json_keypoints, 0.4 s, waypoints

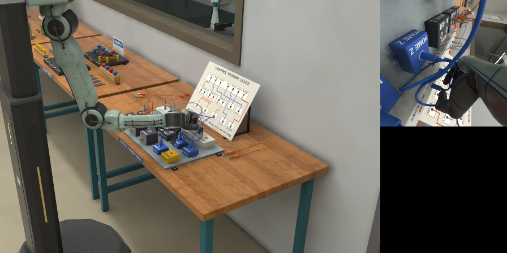R 644 -163 86, 87 -10 -48, 11 99 0, 9, tips 22 36 129, 24 76 131, 8 53 90, -13 48 79. Base. Camera -482 -1840 1078, 48 76 -44, 84 -54 1
{"arm": {"points": [539.4, -151.7, 143.7, 642.6, -177.8, 86.4, 645.8, -148.9, 86.4], "thumb": [22.2, 36.2, 129.0], "index": [23.7, 76.2, 130.9], "middle": [7.6, 52.6, 89.6], "ring": [-13.4, 48.2, 79.4]}, "base": [0.0, 0.0, 0.000]}

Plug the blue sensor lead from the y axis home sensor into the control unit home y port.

{"arm": {"points": [549.8, -152.3, 142.3, 652.9, -178.6, 84.9, 656.1, -149.6, 84.9], "thumb": [22.3, 36.1, 128.9], "index": [23.7, 76.3, 130.8], "middle": [7.5, 52.8, 89.5], "ring": [-13.4, 48.2, 79.5]}}
